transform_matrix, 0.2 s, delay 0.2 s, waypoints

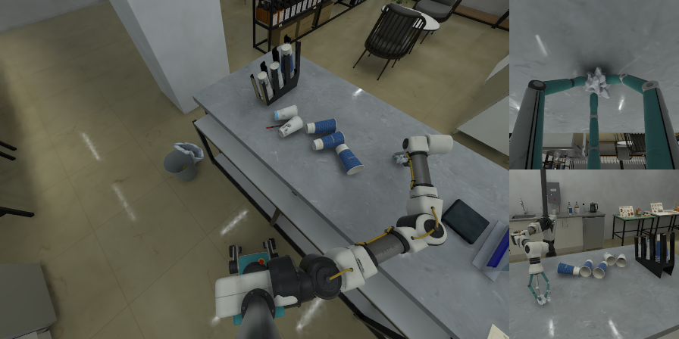R 492 -915 928, 23 -37 -90, 97 9 21, 32, tips 0 -21 200, 22 14 200, -18 10 200. Base. Head -9 63. Camera 141 -22 1764, 45 -6 -89, -15 -99 -1
matrix: 0.001 0.974 0.228 0.492 0.925 0.086 -0.370 -0.915 -0.379 0.211 -0.901 0.928; gripper: 0.032; thumb: 0.000 -0.021 0.200; index: 0.022 0.014 0.200; middle: -0.018 0.010 0.200
base: 0.000 0.000 0.000
head: -0.152 1.101

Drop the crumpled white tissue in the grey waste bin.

matrix: -0.002 0.974 0.227 0.496 0.927 0.087 -0.364 -0.906 -0.375 0.210 -0.903 0.999; gripper: 0.017; thumb: 0.000 -0.013 0.198; index: 0.011 0.006 0.197; middle: -0.009 0.005 0.197
head: -0.152 1.098
